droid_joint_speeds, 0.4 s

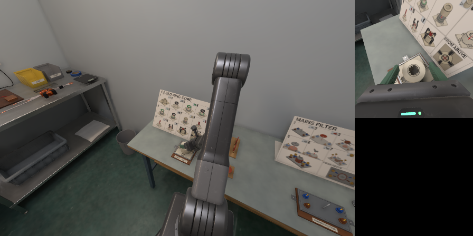R joints -2 52 107 106 35 30, 489 157 86, 42 57 -71, 80 -60 0, 80. Torso joints 538. Base. Camera -87 27 790, 73 25 -64, 32 -95 0

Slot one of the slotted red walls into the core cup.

[0.01, -0.19, -0.37, -1.59, 0.20, 1.11, 0.63, 0.000, 0.000, 0.000, 0.000]
